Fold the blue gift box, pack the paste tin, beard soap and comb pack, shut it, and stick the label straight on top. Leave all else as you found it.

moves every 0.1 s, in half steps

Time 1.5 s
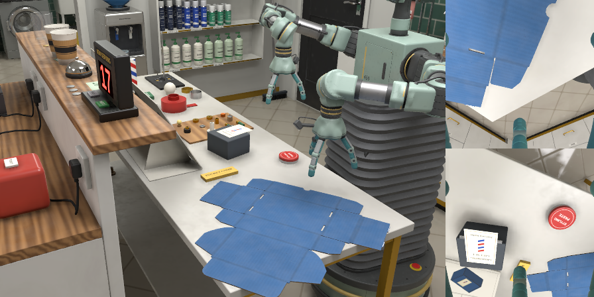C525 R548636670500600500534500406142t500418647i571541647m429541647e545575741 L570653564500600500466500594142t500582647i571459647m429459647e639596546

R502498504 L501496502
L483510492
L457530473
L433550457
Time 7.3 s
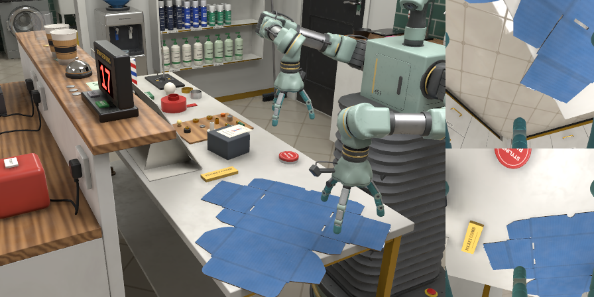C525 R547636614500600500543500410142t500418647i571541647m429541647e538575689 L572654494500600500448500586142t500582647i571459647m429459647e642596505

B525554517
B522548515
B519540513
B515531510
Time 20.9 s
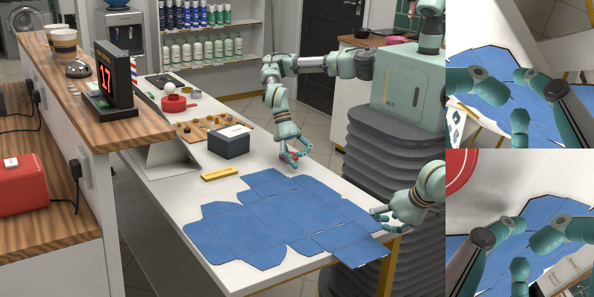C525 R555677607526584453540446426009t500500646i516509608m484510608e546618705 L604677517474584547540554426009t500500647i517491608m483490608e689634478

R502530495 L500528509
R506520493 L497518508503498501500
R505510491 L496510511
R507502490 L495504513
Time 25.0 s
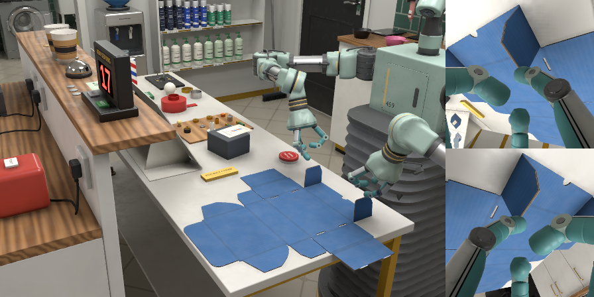C525 R561659588520591464545459421010t500499647i516509608m484510608e533608678 L593659532480591536545541420011t500502648i517491608m483490608e661632477

R371506511490500498500 L443504385508500508500t500498499
R366518498492500497500 L428518385506500508500
R366528489491500500500 L419526391506500508500
R370534483491500500500 L416534399505500507500
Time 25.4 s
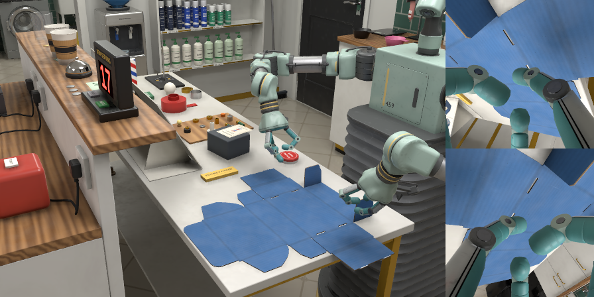C525 R537662588522588458544453423009t500500646i516509608m484510608e535610683 L581662511476588541542547423009t500500647i517491608m483490608e662630476

R376544476491500500500 L413544407503500507500
R380552470491500500500 L411552412503500507500
R383556467489500500500 L408558416503500507500
R383560467 L407558418503500507500
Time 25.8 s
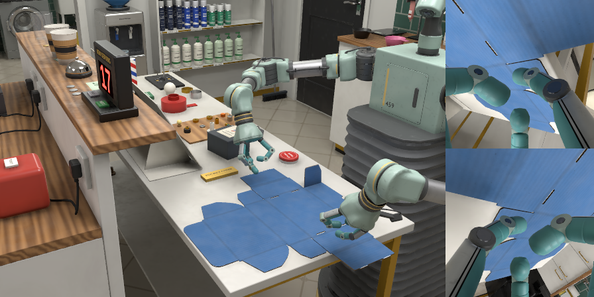C525 R517670583523586454544449426009t500500646i516509608m484510608e534615675 L566670496473586543540551424010t500500647i517491608m483490608e653631479

R403550473492500501500 L425550435503500507500
R440530483 L452530460
L479514483
R493500499
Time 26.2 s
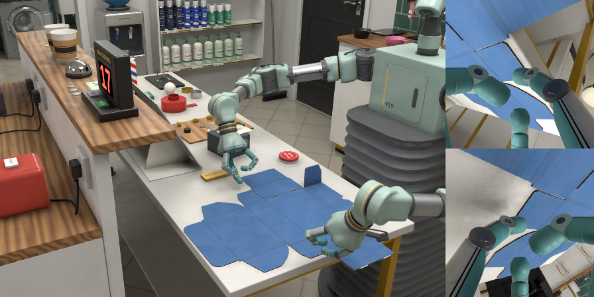C525 R507676579523585452544447428009t500500646i516509608m484510608e533618667 L558676489471585545539553425010t500500647i517491608m483490608e643632482

R501498502 L503498501498498501500
L501498502
hold
hold
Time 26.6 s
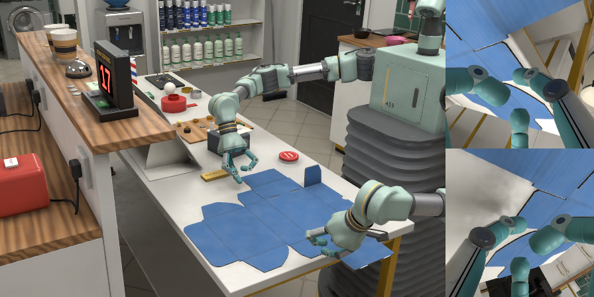C525 R507676579523585452544447428009t500500646i516509608m484510608e533619667 L558676489470585544539553425010t500500647i517491608m483490608e643632482

hold
R503512497497500499500 L501510506503500503500
R504528494495500498500 L498522510506500504500
R505536491494500496500 L496530515
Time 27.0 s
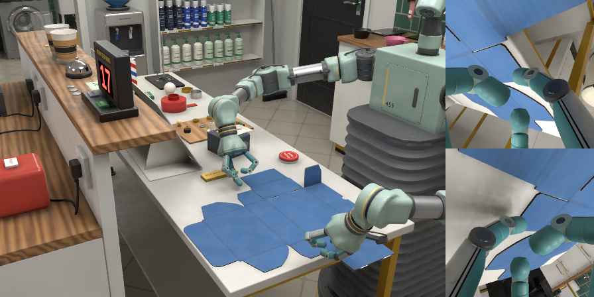C525 R507678579523584451544446428009t500500646i516509608m484510608e533620666 L557678490469584546539555426010t500500647i517491608m483490608e643633482

R505530491 L494526516
R505520491 L495518513
R508508492 L498510510
R509502490 L500506509
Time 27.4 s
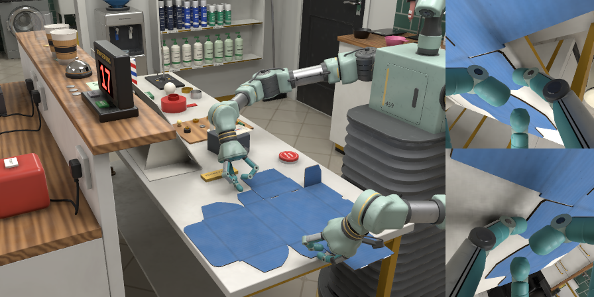C525 R508682577524583449543444429010t500500646i516509608m484510608e534623665 L556681492469583546538555426010t500500647i517491608m483490608e643636483

R509500490 L498502510
R509500490t500500501 L496500511
R509498490 L496498511
R508498492t500499501
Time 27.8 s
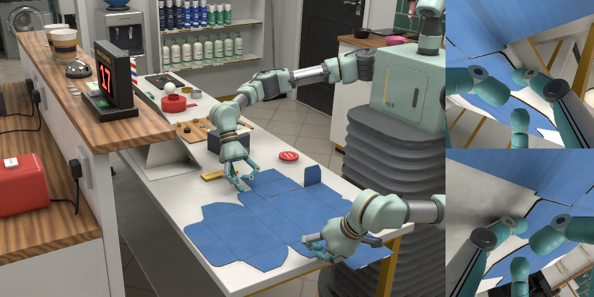C525 R508682576524583449543444429010t500500647i516509608m484510608e534623664 L556681493469583546539555426010t500500647i517491608m483490608e642636484

R508496492500500500500t500499501 L496496511
R509488490503500501500 L497486512497500499500
R510474487506500504500 L496474515495500498500
R514460483507500506500 L492460521494500496500
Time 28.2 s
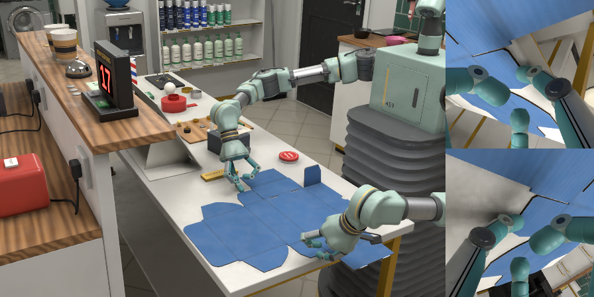C525 R509680575522584451543447427013t500495649i516509608m484510608e533622663 L555680493470584544539553425012t500505649i517491608m483490608e642635484

R516450478507500506500 L489450525494500496500t500495498
R524442470509500505500 L483442536491502495500t500493497
R529440457509500505500 L479442546491502495500
R537446444511500504500 L470448561490502493500
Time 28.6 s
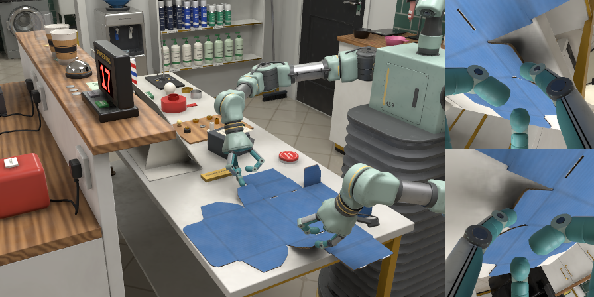C525 R511671572518588456545453424018t500487653i516509608m484510608e532615661 L553670496472588539541548422015t500509651i517491608m483490608e640630483

R541460434511498504500t500513494e497458434 L464460573490500493500t500489495
R547480423511498504500t500517492e501470423 L459482581490500493500t500488494
R551504416511498504500t500518492e505484417 L459506579490500491500t500494497
R545518423513500505500t500510494e509498415 L463518569488500492500t500499500
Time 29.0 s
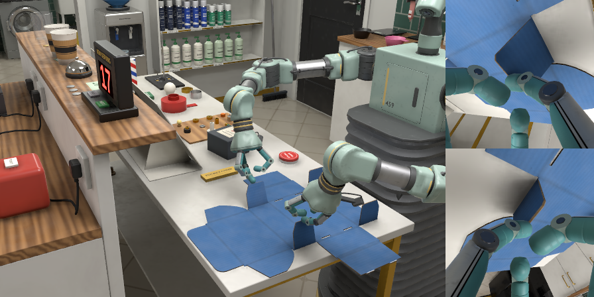C525 R517667561516591462546459421014t500507643i516509608m484510608e532609651 L547667508476591534543541420015t500492642i517491608m483490608e632627486

R542522431512502508500t500503498 L465522565486500493500t500501501
R540526441510502507500t500498501 L469526564489500494500t500502501
R537532449507500506500t500493504 L472532560t500506503
R531544456t500492505 L475544553495500498500t500507504
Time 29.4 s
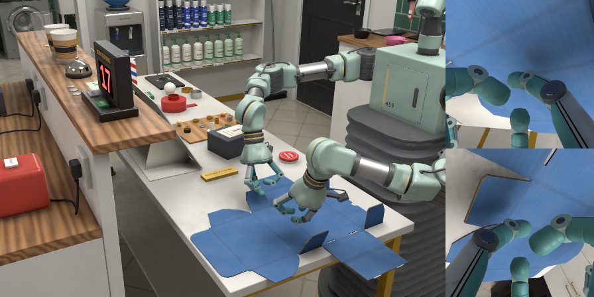C525 R522672552513594467547465419013t500505643i516509608m484510608e533610639 L542672516479593529544535418013t500494643i517491608m483490608e624628491

R523552464 L479552542t500506503
R516542476 L488540527
L495522513
hold
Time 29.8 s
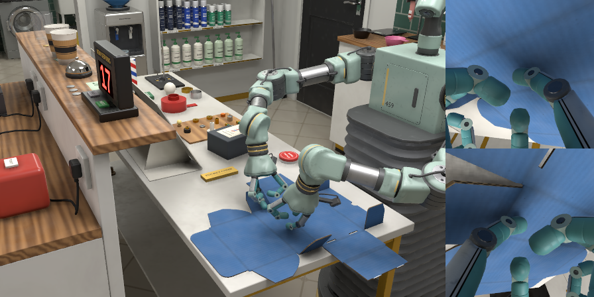C525 R525679547513594468548466419010t500500647i516509608m484510608e535614634 L539679521480594528544534417009t500500646i517491608m483490608e621632494

hold
hold
hold
L518472472503500501500
L536448443506500504500e536482467
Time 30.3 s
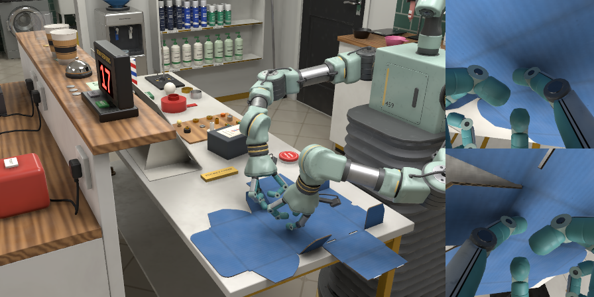C525 R525679547513594468548466419010t500500647i516509608m484510608e535614634 L540678521480594528544534417009t500500646i517491608m483490608e621632494

L550426415509498505500e552470453
L557422407510500507500
L559426402509500505500
L560436399509500505500
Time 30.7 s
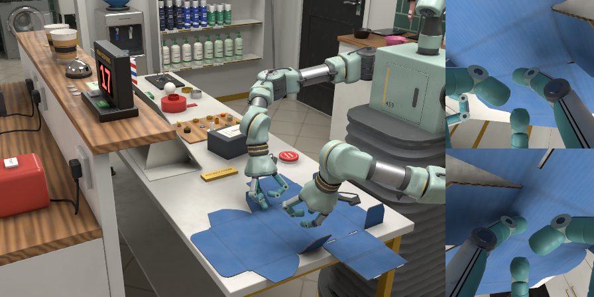C525 R525679547513594468548466419010t500500647i516509608m484510608e535614634 L547668508477592532544539419009t500500646i517491608m483490608e631627486

L561458396511500506500
L559486400512500508500
L544528430512500508500
L521560469509500505500
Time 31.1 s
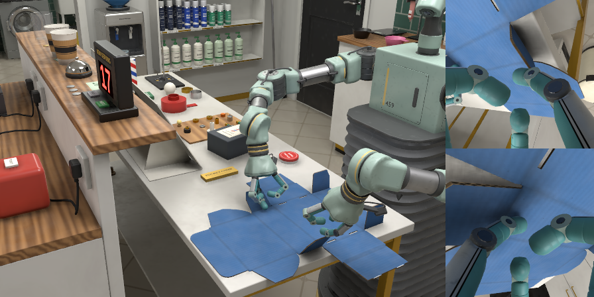C525 R525679547513594468548466419010t500500647i516509608m484510608e535614634 L557663491473588538542547422009t500500646i517491608m483490608e642624480

L501558506
L484536529499500498500
L478514540497500499500
L478502545
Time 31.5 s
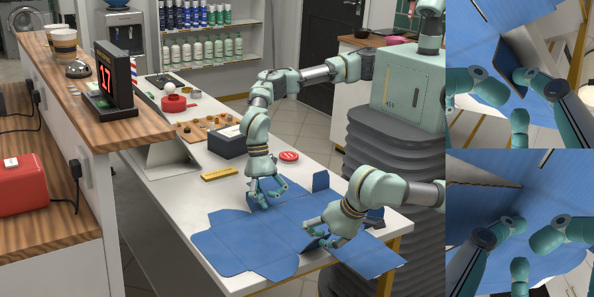C525 R525679547513594468548466419010t500500647i516509608m484510608e535614634 L556671493473588540542548423009t500500646i517491608m483490608e641629482

L479498546
R501498502 L480496544
R501506502 L486498532
R501516502 L490496522497500499500
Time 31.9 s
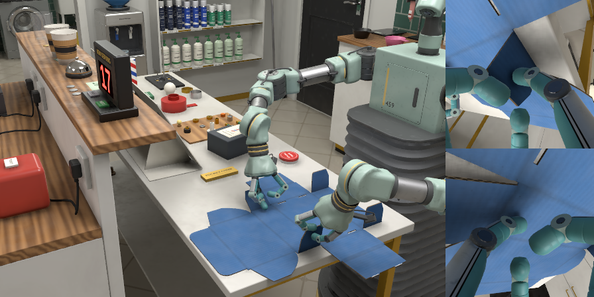C525 R525679547513594468548466419010t500500647i516509608m484510608e535614634 L553671498473588539542547422009t500500646i517491608m483490608e638630483

R503516501 L488490527494500496500t500500501
L480482539489500494500
L471482554485500491500
Rt500497502 L468486560483498492500
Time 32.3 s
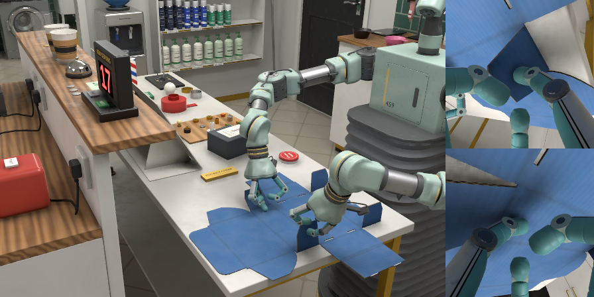C525 R525681547513594468548466419011t500502645i516509608m484510608e536615633 L550670504475590535543542420010t500501648i517491608m483490608e634628485

L468498562485498491500t500498499
Rt500496502 L469508559489498494500
L471522554492500497500
Rt500495503 L473532549t500499499
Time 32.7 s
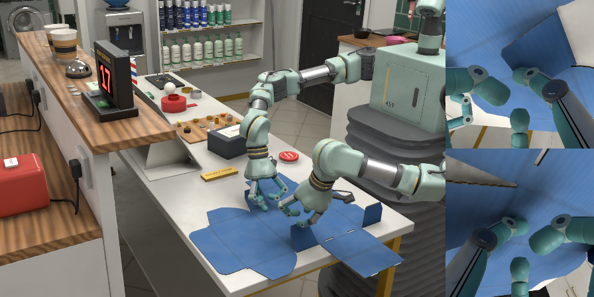C525 R525681547513594468548466419011t500502645i516509608m484510608e536615633 L544671513479594528545535418010t500500647i517491608m483490608e626628489

Rt500495503 L477544543
R501496506t500494503 L483548536
R488472527495500498500t500494503 L490538522
R471444554490500493500t500494504 L495520513t500501500
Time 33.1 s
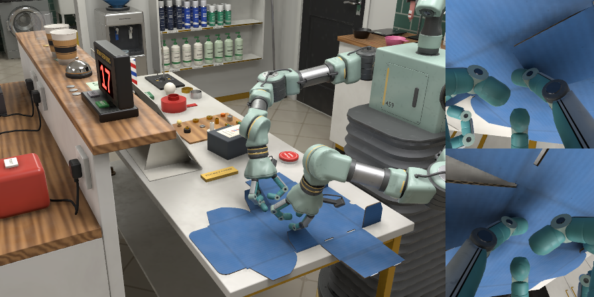C525 R525681547513594467548465419010t500500647i516509608m484510608e535615634 L541678519479594527545534417010t500499646i517491608m483490608e623632493

R454432584485500491500t500496502
R447436602483498490500t500502499 Lt500502501
R441452614483498490500t500504498
R439468614483498490500
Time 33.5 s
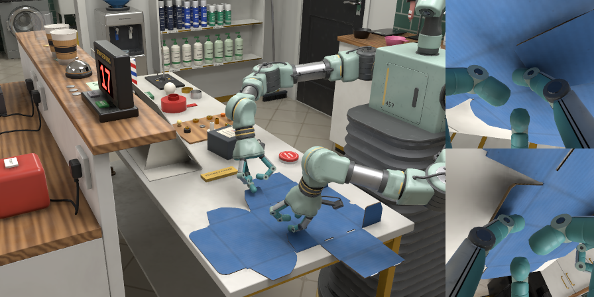C525 R516671562518590459546456423010t500498648i516509608m484510608e532612651 L541679520479594527545534417010t500500646i517491608m483490608e623633493

R444504606483500490500
R454536588483500490500
R471540559486500493500
R485526531
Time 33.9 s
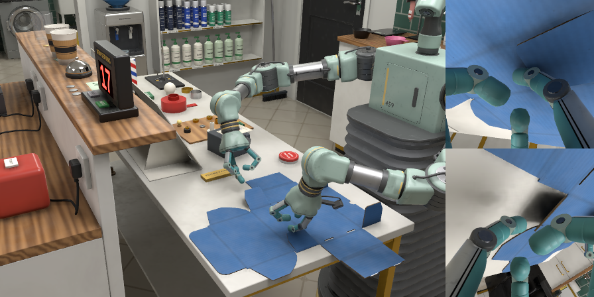C525 R508674576523584451544447428009t500500647i516509608m484510608e533617665 L541679520479594527545534417009t500500647i517491608m483490608e623633493

hold
hold
hold
hold
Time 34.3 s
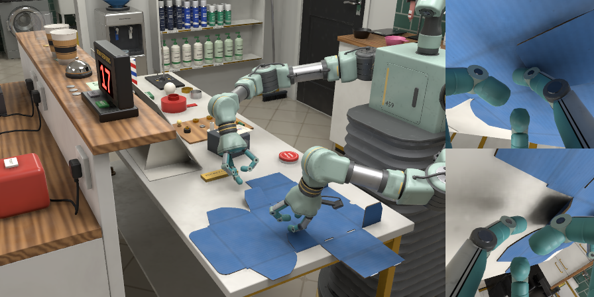C525 R507675578523583450543445428009t500500647i516509608m484510608e533618666 L541679520479594527545534417009t500500647i517491608m483490608e623633493

hold
Lt500501501
R504498498 L504498498
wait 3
R518500477 L503502501
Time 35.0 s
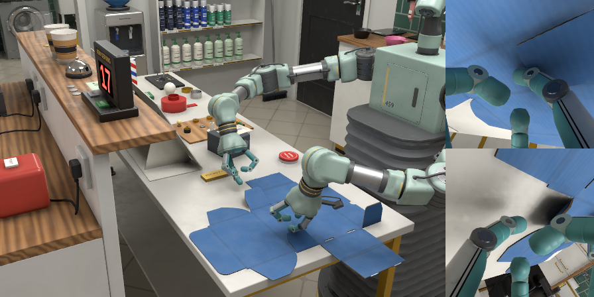C525 R507675577523584450543445428009t500500647i516509608m484510608e533618665 L541679519479594527545534417010t500500647i517491608m483490608e623633493

R532504453 L503506501
R543512435 L503508501
R545516430 L503510501
R541502434505500502500 L503510501t500503501
